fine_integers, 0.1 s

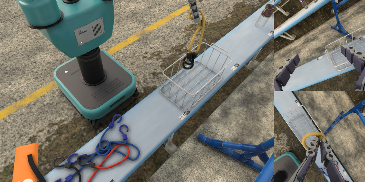R 596 174 486, 39 23 -89, 69 -72 12, 7. L 489 469 431, 87 3 -50, -13 -95 -27, 116. Camera 904 -408 877, -43 41 -81, 68 73 1
59642,17445,48600,-27655,-11512,-7109,716,48908,46947,43062,-25512,3751,-14662,11599

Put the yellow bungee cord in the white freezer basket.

59220,23884,45976,-26759,-12714,-7019,45,48899,46925,43080,-25504,3760,-14672,11600
